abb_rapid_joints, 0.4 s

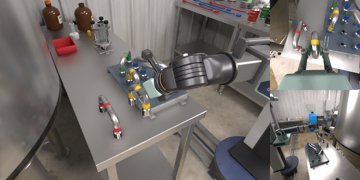R joints 8 97 71 68 -44 -81 -110, 674 -242 161, 16 -71 -69, -98 -22 0, 24. Torso joints 550. Base. Camera 910 164 556, -36 -68 -64, -87 48 -2
MoveAbsJ [7.8,97.4,70.5,67.8,-43.7,-80.6,-109.6], vmax, fine, tool0;
g_MoveTo 24.2;
Set_torso [550.0];
Set_base [0.0,0.0,0.0];

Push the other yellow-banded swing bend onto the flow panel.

MoveAbsJ [14.1,101.0,45.4,42.7,-44.5,-84.5,-110.4], vmax, fine, tool0;
g_MoveTo 0.3;
Set_base [0.0,0.2,0.0];
